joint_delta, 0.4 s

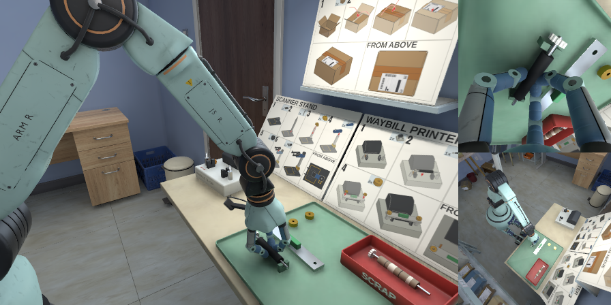R joints 20 21 114 12 24 -18, 440 -164 27, 19 -5 -98, 96 -21 20, 7, tips 0 -20 146, 6 5 143, -5 5 143. Torso joints 191. Base. Camera 32 -499 488, 60 70 -37, 75 -67 -5

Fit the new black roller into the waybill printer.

R498483497490520513497t500520490i482488486m518488485
